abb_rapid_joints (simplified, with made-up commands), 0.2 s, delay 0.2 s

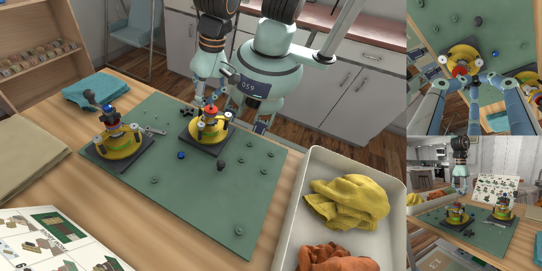R joints 8 17 116 2 38 46, 413 -56 200, 2 0 -100, 58 -81 1, 16, tips 0 -13 146, 16 9 146, -14 8 145. Torso joints 281. Base. Camera 821 136 553, -60 -27 -75, -49 87 8
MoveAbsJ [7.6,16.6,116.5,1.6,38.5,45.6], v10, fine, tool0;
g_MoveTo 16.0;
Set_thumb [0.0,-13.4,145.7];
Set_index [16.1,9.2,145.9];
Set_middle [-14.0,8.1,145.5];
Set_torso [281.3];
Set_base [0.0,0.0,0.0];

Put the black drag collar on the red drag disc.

MoveAbsJ [7.8,9.4,123.2,1.6,39.6,45.4], v150, fine, tool0;
g_MoveTo 1.4;
Set_thumb [0.0,-5.1,141.7];
Set_index [3.6,2.3,139.6];
Set_middle [-2.7,2.1,139.5];
Set_base [0.0,0.1,0.0];
